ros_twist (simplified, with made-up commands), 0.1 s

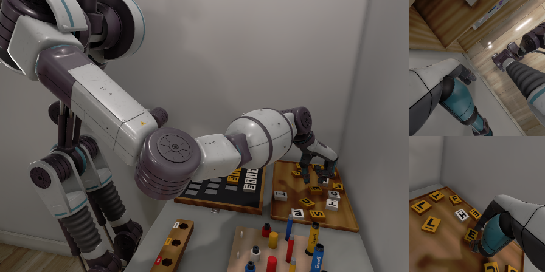R 778 85 882, -4 11 -99, 97 26 -1, 13, tips 21 34 153, 23 81 155, 9 54 93. L 62 233 768, -77 10 -63, -63 -2 78, 119, tips 21 14 152, 30 -130 154, 6 -130 154. Base. Camera 603 -848 1374, -20 91 -36, 98 22 1

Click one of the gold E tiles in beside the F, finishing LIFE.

right_twist: {linear: {x: 0.017, y: 0.001, z: -0.026}, angular: {x: 0.00, y: -0.02, z: -0.09}}
right_gripper: {position: 0.013}
right_thumb: {thumb_x: 0.000, thumb_y: 0.000, thumb_z: 0.000}
right_index: {index_x: 0.000, index_y: 0.000, index_z: 0.000}
right_middle: {middle_x: 0.000, middle_y: 0.000, middle_z: 0.000}
left_twist: {linear: {x: 0.000, y: 0.000, z: 0.000}, angular: {x: 0.00, y: 0.00, z: 0.00}}
left_gripper: {position: 0.119}
left_thumb: {thumb_x: 0.000, thumb_y: 0.000, thumb_z: 0.000}
left_index: {index_x: 0.000, index_y: 0.000, index_z: 0.000}
left_middle: {middle_x: 0.000, middle_y: 0.000, middle_z: 0.000}
cmd_vel: {linear: {x: 0.000, y: 0.000}, angular: {z: 0.00}}
